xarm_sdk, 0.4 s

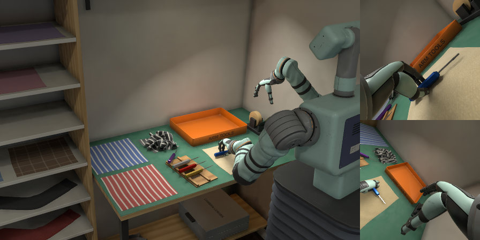R 504 -169 289, 0 0 -100, 100 0 0, 81, tips 13 -10 103, 18 89 104, 3 90 105. L 576 -17 21, 45 -6 -89, -88 12 -45, 14, tips 12 -25 105, 17 -51 105, 3 -52 105. Base. Camera -649 1158 1013, 72 -53 -44, -59 -81 2
right.set_servo_cartesian([504.5, -168.7, 289.0, -179.9, 0.0, 90.0])
right.set_gripper_position(850)
right.move_thumb(12.6, -10.3, 103.3)
right.move_index(17.8, 89.0, 104.3)
right.move_middle(3.4, 89.6, 105.3)
left.set_servo_cartesian([576.4, -16.9, 20.6, -153.0, 0.1, -97.5])
left.set_gripper_position(148)
left.move_thumb(11.8, -24.8, 104.6)
left.move_index(17.2, -51.1, 105.3)
left.move_middle(2.9, -51.6, 105.5)
base.move(0.0, 0.0, 0.0)

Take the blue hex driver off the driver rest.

right.set_servo_cartesian([504.4, -168.7, 289.0, -179.9, 0.0, 90.0])
left.set_servo_cartesian([576.4, -16.8, 20.9, -153.0, 0.1, -97.5])
left.set_gripper_position(227)
left.move_thumb(11.9, -21.5, 104.5)
left.move_index(17.2, -55.7, 105.3)
left.move_middle(2.9, -57.1, 105.4)
